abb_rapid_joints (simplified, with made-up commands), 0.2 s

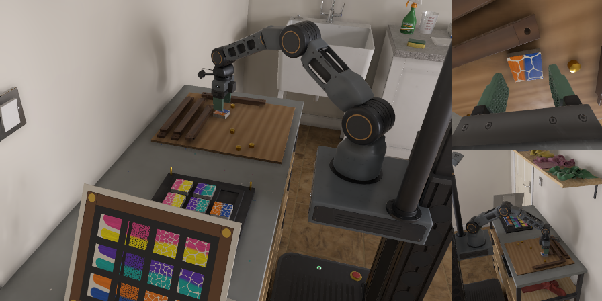R joints 29 51 69 0 60 -21, 560 -282 60, 0 0 -100, -15 -99 0, 62. Torso joints 489. Base. Camera 221 1071 737, 19 -82 -54, -97 -25 4
MoveAbsJ [29.4,50.5,69.4,0.1,60.1,-21.1], v10, fine, tool0;
g_MoveTo 61.9;
Set_torso [489.3];
Set_base [0.0,0.0,0.0];

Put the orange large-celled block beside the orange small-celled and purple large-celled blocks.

MoveAbsJ [29.4,51.4,69.5,0.1,59.0,-21.0], v20, fine, tool0;
